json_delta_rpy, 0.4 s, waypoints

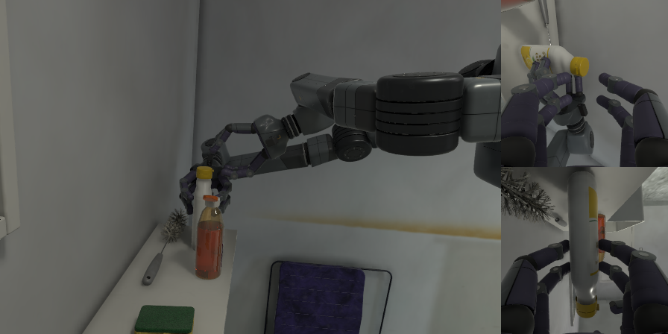R 754 -173 1047, 0 94 -34, -100 0 0, 43, tips 22 -30 177, 22 32 177, -22 34 176, -22 -30 176. L 712 -197 1168, 86 -2 -50, 50 -1 86, 46, tips 22 33 176, 22 -33 176, -22 -32 176, -22 33 176. Camera 636 735 1375, 0 -97 -23, -100 -2 9

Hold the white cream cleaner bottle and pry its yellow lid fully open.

{"right": {"position": {"x": 0.3, "y": -0.2, "z": -2.4}, "rotation": {"roll": 0.0, "pitch": 0.1, "yaw": 0.0}, "grip": 0.18, "thumb": {"thumb_x": 0.0, "thumb_y": 9.5, "thumb_z": -2.9}, "index": {"index_x": 0.0, "index_y": -13.7, "index_z": -4.0}, "middle": {"middle_x": 0.0, "middle_y": -10.6, "middle_z": -2.9}, "ring": {"ring_x": 0.0, "ring_y": 11.5, "ring_z": -2.7}}, "left": {"position": {"x": 0.2, "y": 0.1, "z": 0.1}, "rotation": {"roll": 0.0, "pitch": 0.1, "yaw": 0.0}, "grip": 0.31, "thumb": {"thumb_x": 0.0, "thumb_y": 0.3, "thumb_z": 0.1}, "index": {"index_x": 0.0, "index_y": -0.4, "index_z": 0.1}, "middle": {"middle_x": 0.0, "middle_y": -0.4, "middle_z": 0.1}, "ring": {"ring_x": 0.0, "ring_y": 0.4, "ring_z": 0.1}}}
